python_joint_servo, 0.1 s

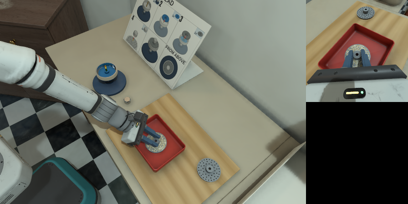R joints 34 33 118 -119 28 -35, 511 -409 35, 29 -68 -67, -92 -40 0, 22. Torso joints 405. Camera 279 -572 709, 44 33 -83, 61 -79 1
arm.servo_j([0.588, 0.579, 2.057, -2.073, 0.483, -0.607])
arm.gripper.move(0.022)
torso.move(0.405)

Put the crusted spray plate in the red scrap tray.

arm.gripper.move(0.040)
